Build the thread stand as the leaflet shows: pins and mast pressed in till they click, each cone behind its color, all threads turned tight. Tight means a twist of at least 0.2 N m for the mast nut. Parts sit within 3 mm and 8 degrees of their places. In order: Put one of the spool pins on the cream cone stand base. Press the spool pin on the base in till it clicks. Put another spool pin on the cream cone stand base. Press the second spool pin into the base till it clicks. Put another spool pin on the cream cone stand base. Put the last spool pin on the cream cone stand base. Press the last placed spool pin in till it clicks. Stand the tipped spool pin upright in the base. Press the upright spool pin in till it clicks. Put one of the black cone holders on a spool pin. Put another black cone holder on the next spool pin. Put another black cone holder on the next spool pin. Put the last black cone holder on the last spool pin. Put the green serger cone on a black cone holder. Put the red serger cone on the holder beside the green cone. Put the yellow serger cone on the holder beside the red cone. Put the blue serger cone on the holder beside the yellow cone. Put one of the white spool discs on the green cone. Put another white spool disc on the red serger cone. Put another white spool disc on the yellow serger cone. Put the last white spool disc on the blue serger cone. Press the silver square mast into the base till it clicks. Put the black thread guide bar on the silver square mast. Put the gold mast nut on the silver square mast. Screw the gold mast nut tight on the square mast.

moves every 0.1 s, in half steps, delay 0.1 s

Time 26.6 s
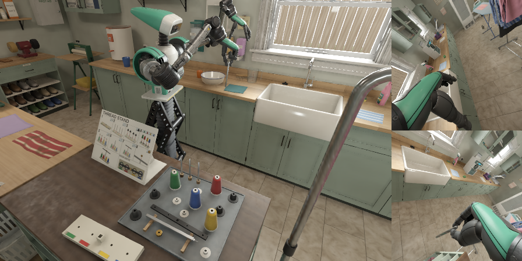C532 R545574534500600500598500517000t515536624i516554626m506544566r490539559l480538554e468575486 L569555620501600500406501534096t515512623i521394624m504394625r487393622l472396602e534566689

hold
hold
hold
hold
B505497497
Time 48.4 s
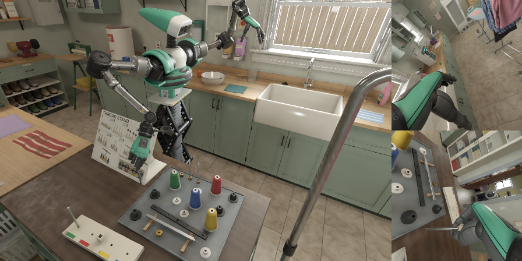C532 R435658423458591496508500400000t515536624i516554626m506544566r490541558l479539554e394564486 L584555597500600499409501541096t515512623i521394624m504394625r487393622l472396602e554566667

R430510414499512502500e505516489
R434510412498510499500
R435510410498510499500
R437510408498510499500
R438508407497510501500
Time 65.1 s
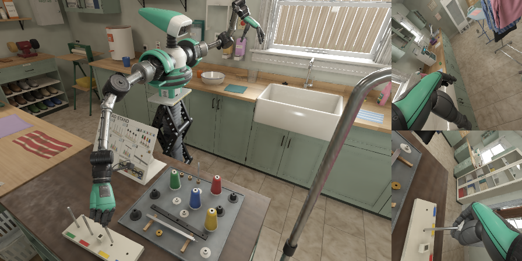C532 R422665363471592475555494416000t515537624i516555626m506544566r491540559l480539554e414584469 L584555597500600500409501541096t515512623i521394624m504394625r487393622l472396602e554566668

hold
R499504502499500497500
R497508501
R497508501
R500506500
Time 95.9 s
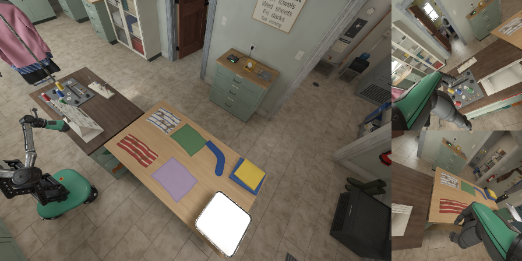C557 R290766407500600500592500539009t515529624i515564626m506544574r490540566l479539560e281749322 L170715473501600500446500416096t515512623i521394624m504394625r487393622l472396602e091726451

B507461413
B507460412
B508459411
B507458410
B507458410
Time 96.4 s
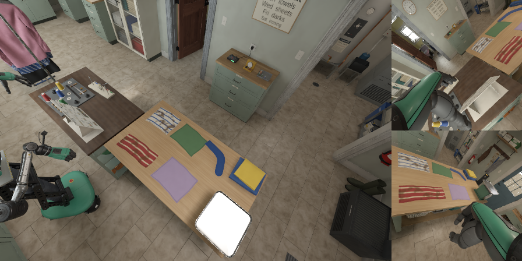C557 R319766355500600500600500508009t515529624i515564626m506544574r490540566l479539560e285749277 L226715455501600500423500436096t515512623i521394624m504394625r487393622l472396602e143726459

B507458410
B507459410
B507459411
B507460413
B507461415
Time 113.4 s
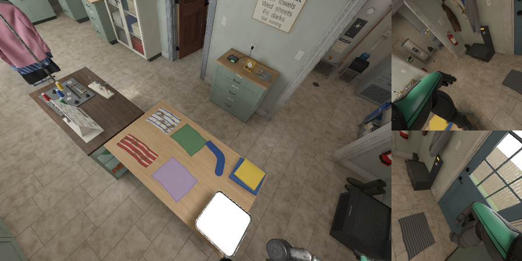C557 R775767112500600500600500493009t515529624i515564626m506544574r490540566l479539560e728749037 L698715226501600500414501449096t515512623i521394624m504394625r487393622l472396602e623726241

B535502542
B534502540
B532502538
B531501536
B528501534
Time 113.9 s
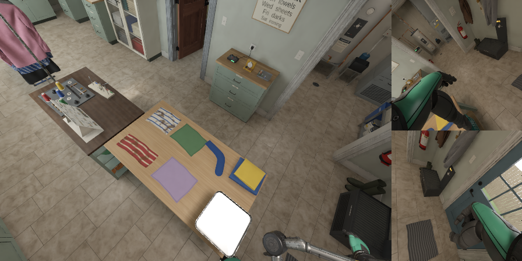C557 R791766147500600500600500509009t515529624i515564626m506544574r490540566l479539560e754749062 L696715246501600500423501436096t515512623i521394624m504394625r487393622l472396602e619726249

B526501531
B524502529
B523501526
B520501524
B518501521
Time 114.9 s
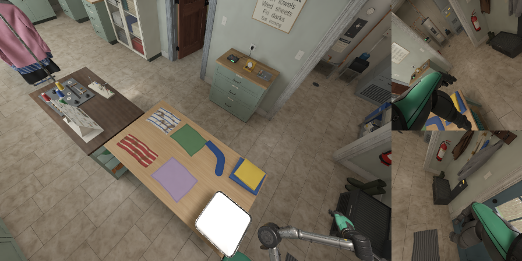C557 R800766184500600500597500525009t515529624i515564626m506544574r490540566l479539560e780749096 L691715266501600500435501424096t515512623i521394624m504394625r487393622l472396602e615726257

hold
B502500501
hold
B503500500
B505500500
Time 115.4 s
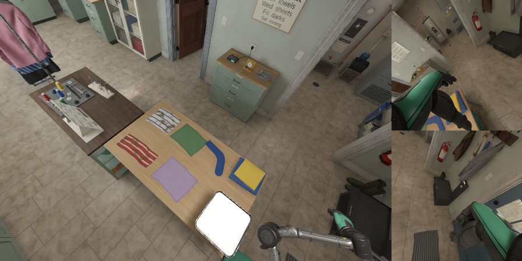C557 R801766186500600500597500526009t515529624i515564626m506544574r490540566l479539560e782749099 L691715267501600500436501423096t515512623i521394624m504394625r487393622l472396602e614726257

B508501500
B510501500
B512501500
B514500500
B516500500
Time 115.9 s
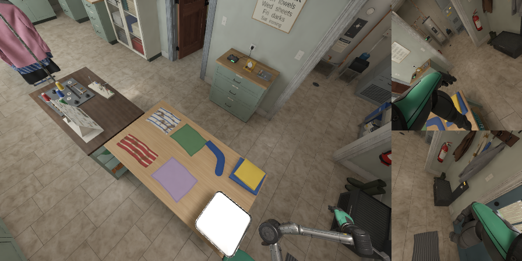C557 R803766189500600500597500526009t515529624i515564626m506544574r490540566l479539560e784749103 L693715271501600500436501423096t515512623i521394624m504394625r487393622l472396602e617726261

B518501500
B520501500
B522501500
B524501500
B526501500
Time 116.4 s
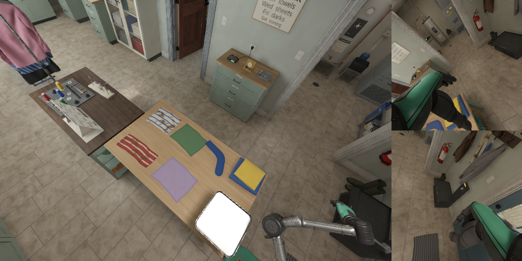C557 R810766197500600500597500526009t515529624i515564626m506544574r490540566l479539560e790749110 L700715279501600500436501423096t515512623i521394624m504394625r487393622l472396602e623726268

B528501500
B529501501
B531502501
B532501500
B534502500
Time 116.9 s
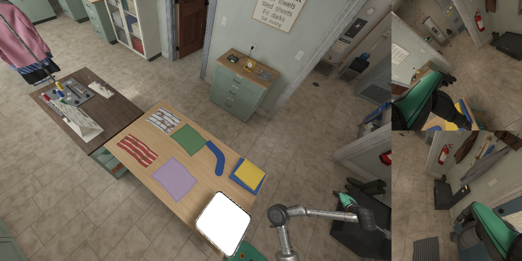C557 R819766209500600500596500526009t515529624i515564626m506544574r490540566l479539560e799749122 L709715291501600500436501423096t515512623i521394624m504394625r487393622l472396602e631726280

B535502500
B537502500
B538501500
B540501500
B541502500
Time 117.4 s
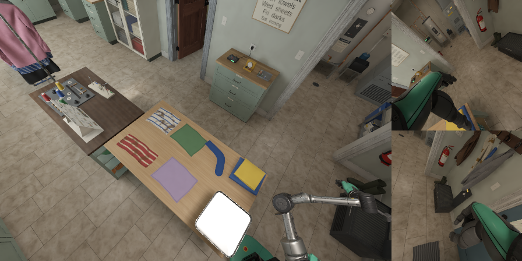C557 R829766223500600500596500526009t515529624i515564626m506544574r490540566l479539560e810749137 L719715304501600500436501423096t515512623i521394624m504394625r487393622l472396602e643726294

B542502500
B543502500
B544502500
B544502501
B545502501
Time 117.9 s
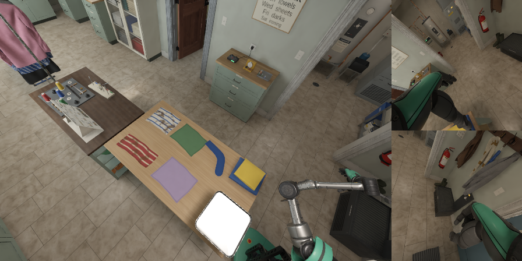C557 R842766240500600500596500526009t515529624i515564626m506544574r490540566l479539560e823749154 L732715322501600500436501423096t515512623i521394624m504394625r487393622l472396602e656726312

B546502500
B547502500
B547502500
B548502500
B548502500
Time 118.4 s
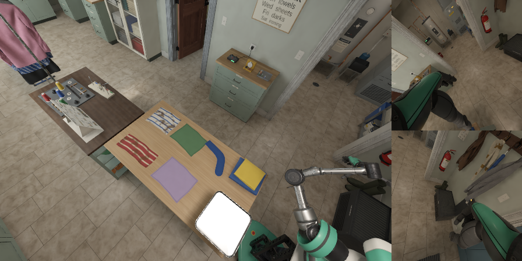C557 R858766261500600500596500526009t515529624i515564626m506544574r490540566l479539560e838749173 L748715343501600500436501423096t515512623i521394624m504394625r487393622l472396602e670726331

B548502501
B548502500
B548502500
B548502500
B547502501
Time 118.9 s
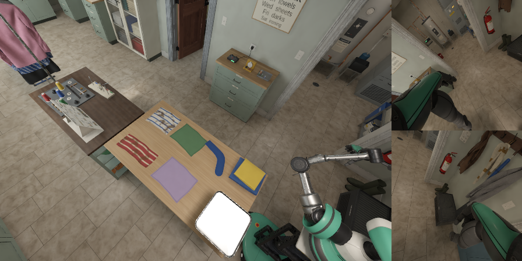C557 R873766281500600500596500527009t515529624i515564626m506544574r490540566l479539560e853749193 L763715363501600500436501423096t515512623i521394624m504394625r487393622l472396602e685726350

B547502500
B547502500
B547502500
B546502500
B546502500
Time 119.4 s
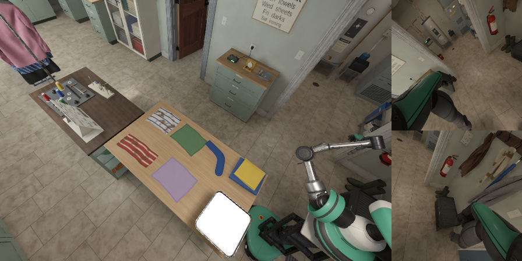C557 R888766301500600500596500527009t515529624i515564626m506544574r490540566l479539560e868749212 L778715382501600500436501423096t515512623i521394624m504394625r487393622l472396602e700726370

B545502500
B544502501
B542502500
B542502500
B541502500
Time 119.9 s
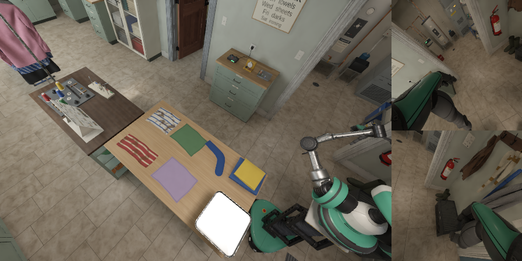C557 R902766319500600500596500527009t515529624i515564626m506544574r490540566l479539560e882749231 L791715400501600500436501423096t515512623i521394624m504394625r487393622l472396602e714726388

B540502501
B538502500
B537502500
B535501500
B534501500
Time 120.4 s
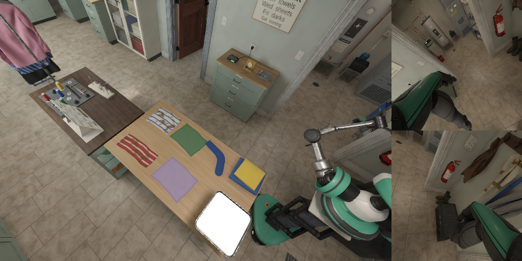C557 R914766335500600500596500527009t515529624i515564626m506544574r490540566l479539560e894749247 L803715416501600500436501423096t515512623i521394624m504394625r487393622l472396602e726726404

B533501500
B531502500
B529501501
B528501500
B526501500
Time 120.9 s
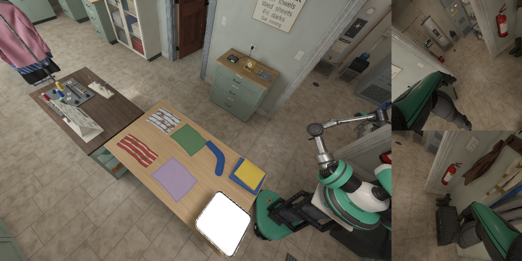C557 R924766348500600500596500527009t515529624i515564626m506544574r490540566l479539560e904749260 L813715429501600500436501423096t515512623i521394624m504394625r487393622l472396602e736726417

B524502500
B522501500
B520501500
B518501500
B516501500
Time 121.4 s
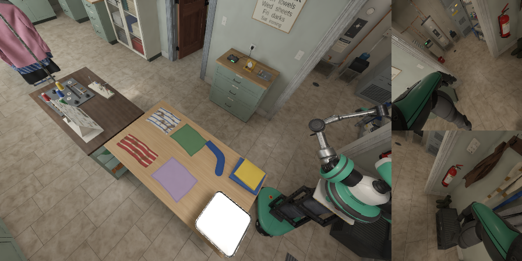C557 R931766358500600500596500527009t515529624i515564626m506544574r490540566l479539560e911749270 L820715438501600500436501423096t515512623i521394624m504394625r487393622l472396602e743726427

B514500500
B512500500
B510500500
B508500500
B506500500
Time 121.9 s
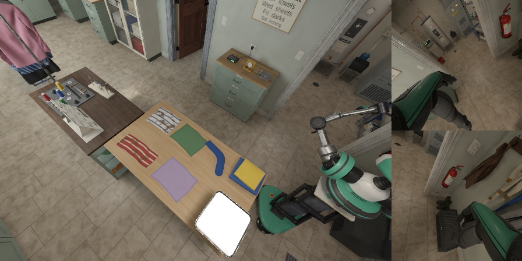C557 R935766363500600500596500527009t515529624i515564626m506544574r490540566l479539560e915749275 L824715444501600500436501423096t515512623i521394624m504394625r487393622l472396602e747726433

hold
B501501501
B502501502
B504501504
B506501506
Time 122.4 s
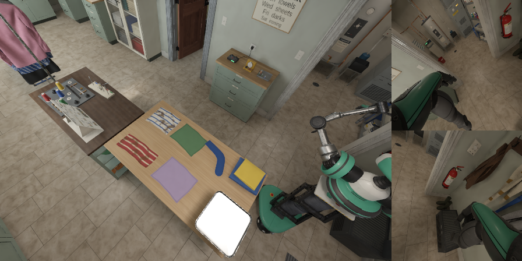C557 R935766364500600500596500527009t515529624i515564626m506544574r490540566l479539560e917749277 L824715444501600500436501423096t515512623i521394624m504394625r487393622l472396602e748726434

B508502509
B510502512
B513503515
B516504518
B518505521
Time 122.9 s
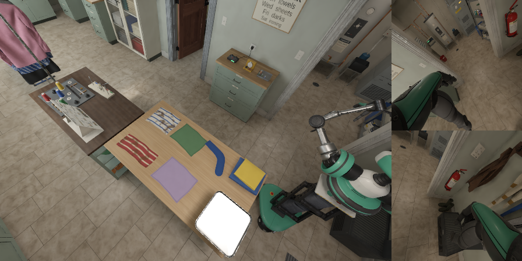C557 R936766374500600500595500531009t515529624i515564626m506544574r490540566l479539560e920749286 L822715450501600500440501420096t515512623i521394624m504394625r487393622l472396602e746726436

B520505524
B522506526
B524506528
B527507531
B529508533
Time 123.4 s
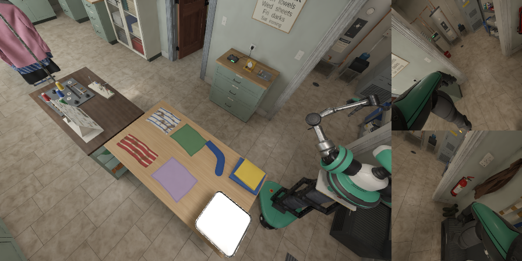C557 R936766397500600500592500540009t515529624i515564626m506544574r490540566l479539560e928749306 L815715462501600500447501415096t515512623i521394624m504394625r487393622l472396602e741726441

B531509536
B532509538
B534509540
B536509541
B538510543
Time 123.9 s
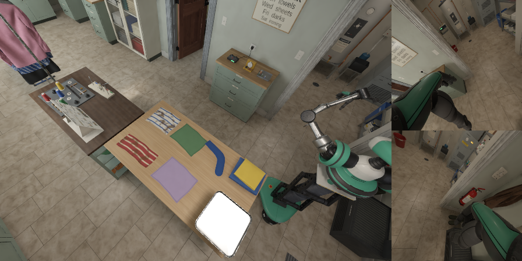C557 R931766430500600500586500552009t515529624i515564626m506544574r490540566l479539560e936749338 L803715479501600500459501409096t515512623i521394624m504394625r487393622l472396602e733726448

B539511545
B540511547
B541511549
B542512550
B543513550
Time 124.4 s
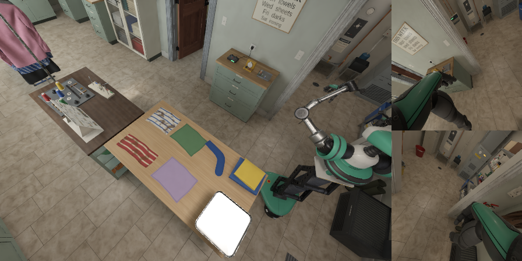C557 R920766471500600500576500565009t515529624i515564626m506544574r490540566l479539560e940749380 L786715497500600501475501403096t515512623i521394624m504394625r487393622l472396602e722726454

B545513551
B545513553
B546513554
B546513554
B547513554
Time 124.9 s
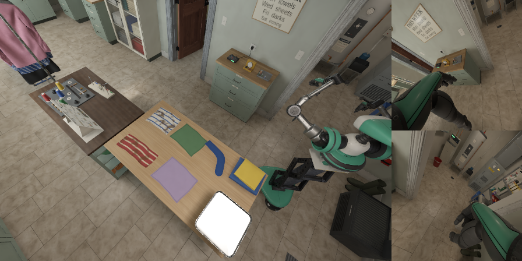C557 R900766513500600500562500578009t515529624i515564626m506544574r490540566l479539560e936749427 L763715514500600501493501400096t515512623i521394624m504394625r487393622l472396602e708726460

B547513555
B547514555
B547514555
B547513554
B547513554
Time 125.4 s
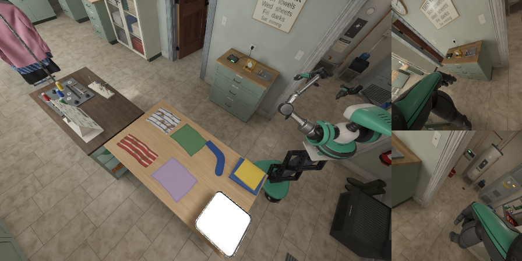C557 R870766552500600500546500589009t515529624i515564626m506544574r490540566l479539560e922749475 L735715526500600501513501401096t515512623i521394624m504394625r487393622l472396602e693726463

B546513554
B546513554
B545513553
B544513552
B543512550
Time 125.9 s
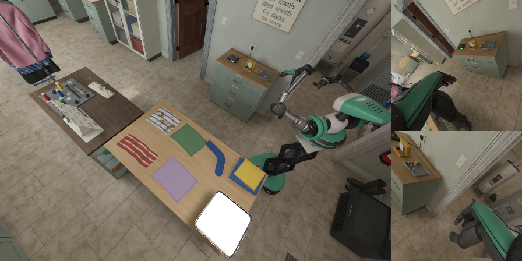C557 R834766584500600500528500596009t515529624i515564626m506544574r490540566l479539560e900749519 L707715533500600501532501405096t515512623i521394624m504394625r487393622l472396602e677726462

B542512549
B541512548
B540511547
B539510545
B537510543
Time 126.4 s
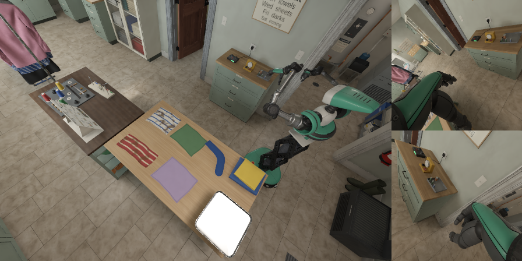C557 R797766607500600500511500599009t515529624i515564626m506544574r490540566l479539560e873749554 L681715534500600501548501412096t515512623i521394624m504394625r487393622l472396602e663726459

B536510541
B534509539
B532509538
B530508536
B529508533
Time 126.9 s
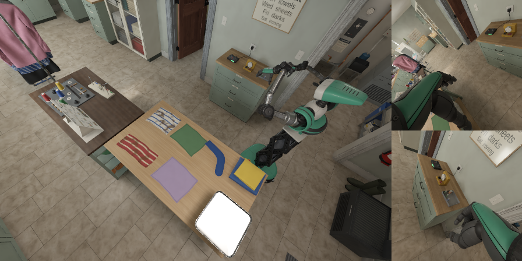C557 R764766620500600500497500600009t515529624i515564626m506544574r490540566l479539560e846749579 L659715532500600501560501420096t515512623i521394624m504394625r487393622l472396602e653726455

B526507530
B524506528
B522505526
B520505523
B518505520
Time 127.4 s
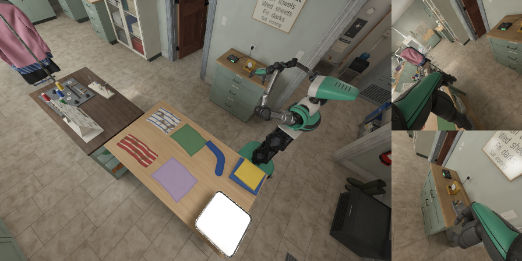C557 R739766627500600500486500599009t515529624i515564626m506544574r490540566l479539560e824749596 L644715528500600501568501427096t515512623i521394624m504394625r487393622l472396602e645726451

B515504517
B513503515
B510502512
B508502509
B505502506
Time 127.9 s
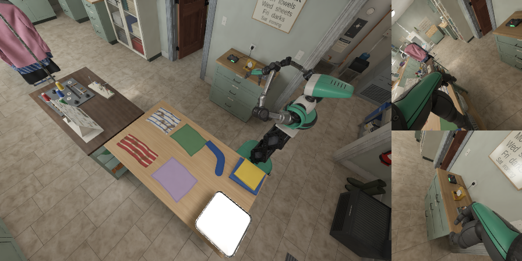C557 R725766629500600500481500598009t515529624i515564626m506544574r490540566l479539560e811749604 L636715525500600501572501430096t515512623i521394624m504394625r487393622l472396602e641726449

B503501504
B502500501
B502500500
B504500500
B506500501
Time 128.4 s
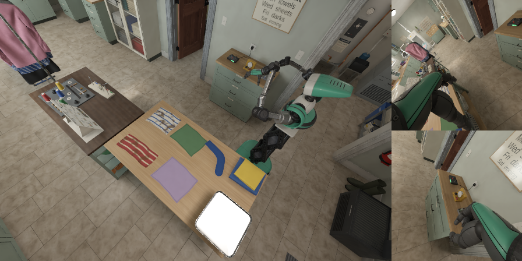C557 R723766630500600500480500598009t515529624i515564626m506544574r490540566l479539560e808749605 L635715525500600501572501431096t515512623i521394624m504394625r487393622l472396602e640726448

B509500501
B511501501
B514501501
B516501502
B518500502
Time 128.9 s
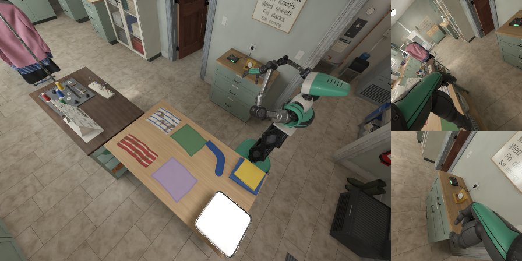C557 R718766633500600500480500598009t515529624i515564626m506544574r490540566l479539560e804749608 L630715528500600501573501431096t515512623i521394624m504394625r487393622l472396602e636726451

B520500502
B523501502
B525501502
B526501503
B528501503
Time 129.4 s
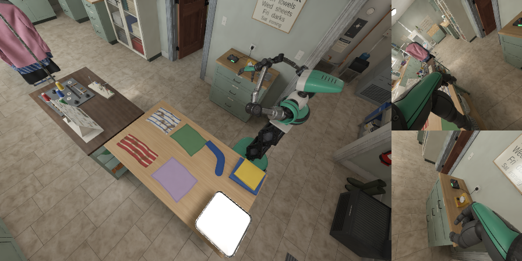C557 R709766641500600500479500598009t515529624i515564626m506544574r490540566l479539560e795749616 L622715535500600501573501432096t515512623i521394624m504394625r487393622l472396602e628726457

B530502503
B532501503
B534501504
B536501504
B537502503
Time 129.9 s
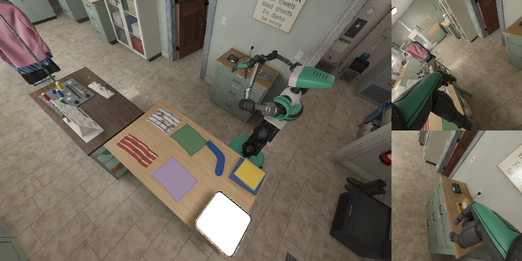C557 R695766651500600500478500597009t515529624i515564626m506544574r490540566l479539560e782749627 L609715544500600501574501433096t515512623i521394624m504394625r487393622l472396602e617726466

B538502503
B540502504
B541502505
B542502504
B543501504
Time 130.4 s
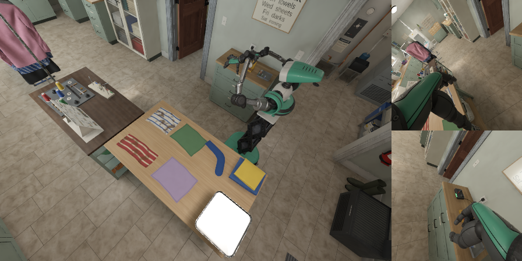C557 R677766663500600500476500597009t515529624i515564626m506544574r490540566l479539560e765749641 L593715555500600501575501434096t515512623i521394624m504394625r487393622l472396602e602726478

B545501504
B545502505
B546502505
B546502505
B547502505
